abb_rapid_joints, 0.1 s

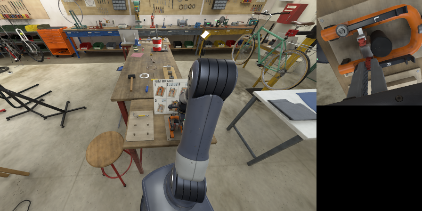R joints 26 30 104 0 46 80, 398 -165 104, 0 0 -100, 96 -26 0, 8. Torso joints 547. Camera 18 128 726, 67 -22 -71, -31 -95 0
MoveAbsJ [26.0,29.9,104.3,-0.3,45.9,79.5], vmax, fine, tool0;
g_MoveTo 8.4;
Set_torso [547.4];

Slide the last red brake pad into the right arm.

MoveAbsJ [25.9,31.2,104.6,-0.2,44.1,79.4], vmax, fine, tool0;
g_MoveTo 0.4;
